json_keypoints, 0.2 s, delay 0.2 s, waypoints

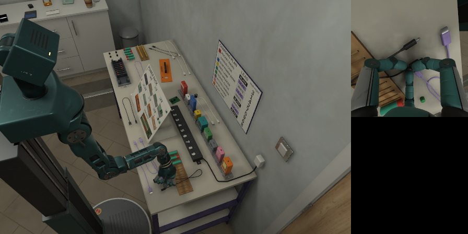R 383 -10 -1, -16 -2 -99, -58 81 8, 14, tips 0 -15 136, 13 8 132, -13 8 135. Base. Camera 226 -608 1298, 22 60 -77, 95 -32 1
{"arm": {"points": [402.2, -6.8, 116.9, 392.4, -23.4, -2.8, 372.9, 4.2, -0.2], "thumb": [0.0, -15.3, 135.6], "index": [13.0, 7.5, 131.7], "middle": [-13.3, 7.7, 135.2]}, "base": [0.0, 0.0, 0.000]}

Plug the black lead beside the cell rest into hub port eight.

{"arm": {"points": [403.0, -6.4, 106.1, 390.8, -20.3, -13.3, 374.4, 3.0, -10.9], "thumb": [0.0, -10.2, 132.4], "index": [9.7, 5.6, 132.2], "middle": [-6.8, 3.7, 131.1]}, "base": [0.3, 0.0, 0.001]}
